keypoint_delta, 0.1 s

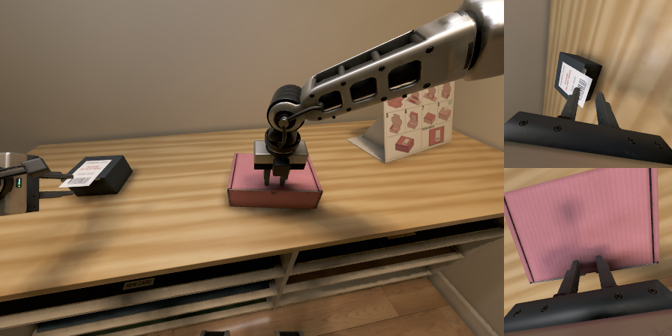R 60 312 319, 0 98 18, 100 0 0, 30. L -455 295 286, -8 72 69, 12 69 -71, 30. Base. Head 0 40. Camera 402, 0 64 76, 100 0 0

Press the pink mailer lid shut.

R500502501500500500500501500 L484503497499497504504496503 B500500500
